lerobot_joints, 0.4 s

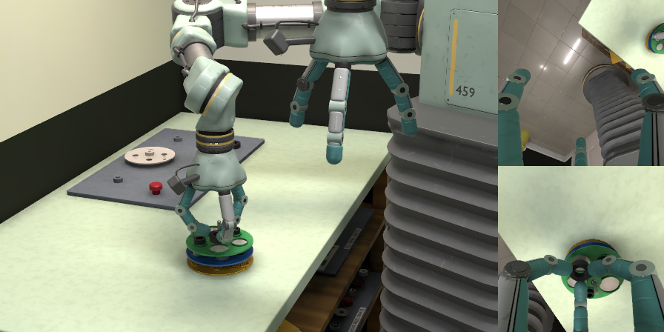R joints 91 50 -103 110 -122 94 -35, 463 -260 865, 0 0 -100, -39 -92 0, 23, tips 0 -21 133, 17 9 132, -17 9 132. L joints 118 14 -99 78 -102 116 -66, 517 44 1122, 0 0 -100, 0 -100 0, 142, tips 0 82 147, 71 -41 147, -71 -41 147. Torso joints 338. Base. Camera 1269 656 1430, -65 -68 -34, -72 69 -1
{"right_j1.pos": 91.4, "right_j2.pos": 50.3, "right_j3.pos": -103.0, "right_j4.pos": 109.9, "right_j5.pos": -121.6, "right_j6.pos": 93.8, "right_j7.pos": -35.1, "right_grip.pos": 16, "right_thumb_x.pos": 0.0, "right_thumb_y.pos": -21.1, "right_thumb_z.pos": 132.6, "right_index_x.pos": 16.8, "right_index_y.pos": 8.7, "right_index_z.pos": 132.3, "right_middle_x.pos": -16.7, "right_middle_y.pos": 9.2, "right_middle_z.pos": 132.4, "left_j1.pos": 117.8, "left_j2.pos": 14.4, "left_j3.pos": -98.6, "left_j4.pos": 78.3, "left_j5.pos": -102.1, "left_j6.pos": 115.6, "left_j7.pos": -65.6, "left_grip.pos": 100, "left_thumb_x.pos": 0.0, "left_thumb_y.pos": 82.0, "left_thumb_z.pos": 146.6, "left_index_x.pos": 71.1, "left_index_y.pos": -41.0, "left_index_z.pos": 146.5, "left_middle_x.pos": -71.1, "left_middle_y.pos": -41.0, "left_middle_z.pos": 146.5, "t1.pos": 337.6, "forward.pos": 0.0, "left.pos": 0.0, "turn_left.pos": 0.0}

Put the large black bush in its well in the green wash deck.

{"right_j1.pos": 90.0, "right_j2.pos": 50.2, "right_j3.pos": -103.2, "right_j4.pos": 109.6, "right_j5.pos": -122.4, "right_j6.pos": 92.5, "right_j7.pos": -34.5, "right_grip.pos": 6, "right_thumb_x.pos": 0.0, "right_thumb_y.pos": -18.0, "right_thumb_z.pos": 130.2, "right_index_x.pos": 11.1, "right_index_y.pos": 6.4, "right_index_z.pos": 128.8, "right_middle_x.pos": -11.7, "right_middle_y.pos": 6.4, "right_middle_z.pos": 129.5, "left_j1.pos": 117.8, "left_j2.pos": 14.4, "left_j3.pos": -98.6, "left_j4.pos": 78.3, "left_j5.pos": -102.1, "left_j6.pos": 115.7, "left_j7.pos": -65.6, "left_grip.pos": 100, "left_thumb_x.pos": 0.0, "left_thumb_y.pos": 82.0, "left_thumb_z.pos": 146.6, "left_index_x.pos": 71.1, "left_index_y.pos": -41.0, "left_index_z.pos": 146.5, "left_middle_x.pos": -71.1, "left_middle_y.pos": -41.0, "left_middle_z.pos": 146.5, "t1.pos": 337.6, "forward.pos": -0.1, "left.pos": -0.1, "turn_left.pos": 0.0}
